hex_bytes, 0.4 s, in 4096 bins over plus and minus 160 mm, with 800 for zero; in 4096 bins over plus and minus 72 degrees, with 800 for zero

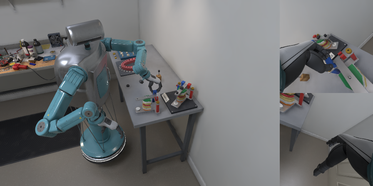R -197 851 640, -9 100 2, 98 9 -17, 96, tips 15 -12 123, 21 106 124, 4 106 125. L 79 812 979, 0 100 0, -99 0 -15, 23, tips 15 -27 124, 24 -65 125, 7 -65 125. Base. Camera 963, -2 65 76, 100 4 0

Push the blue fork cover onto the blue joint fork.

80080080080080080000080080080080080080080080080080180687B80080081BE92800800800800800800800800800800800800
